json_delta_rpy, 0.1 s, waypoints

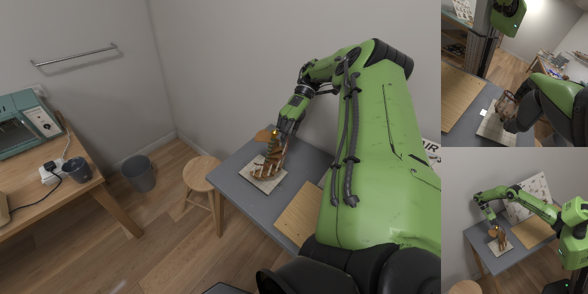R 418 -477 199, -14 9 -99, -20 97 12, 35, tips 15 12 124, 15 81 126, 6 43 74, -10 41 66. Base. Head -29 46. Camera 120 -37 626, 61 -33 -72, -48 -88 0

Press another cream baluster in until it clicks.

{"arm": {"position": {"x": -1.1, "y": -1.2, "z": -3.3}, "rotation": {"roll": 0.1, "pitch": 0.6, "yaw": -0.2}, "thumb": {"thumb_x": 0.3, "thumb_y": 0.2, "thumb_z": 0.0}, "index": {"index_x": 0.0, "index_y": 0.1, "index_z": 0.0}, "middle": {"middle_x": 0.0, "middle_y": -0.4, "middle_z": 1.4}, "ring": {"ring_x": 0.0, "ring_y": -1.0, "ring_z": 2.0}}, "head": {"pan": 0.5, "tilt": 0.1}}
